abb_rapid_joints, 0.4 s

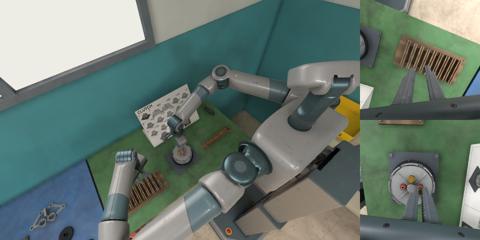R joints 90 -18 -111 82 93 -70 -163, 450 245 118, 0 0 -100, 99 -13 0, 9. L joints 94 94 -102 125 -96 83 -120, 380 526 198, 1 0 -100, -48 88 0, 25. Torso joints 813. Base. Camera -1 473 1065, 53 -30 -80, -57 -82 -8
T_ROB_R: MoveAbsJ [89.6,-18.3,-110.5,81.7,92.6,-69.5,-162.7], vmax, fine, tool0;
T_ROB_R: g_MoveTo 8.8;
T_ROB_L: MoveAbsJ [93.8,94.0,-102.2,125.2,-95.6,82.9,-119.6], vmax, fine, tool0;
T_ROB_L: g_MoveTo 24.8;
Set_torso [813.5];
Set_base [0.0,0.0,0.0];

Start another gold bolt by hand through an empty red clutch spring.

T_ROB_R: MoveAbsJ [89.3,-18.4,-110.7,81.2,92.5,-69.5,-163.0], vmax, fine, tool0;
T_ROB_R: g_MoveTo 0.0;
Set_base [0.1,0.1,0.0];
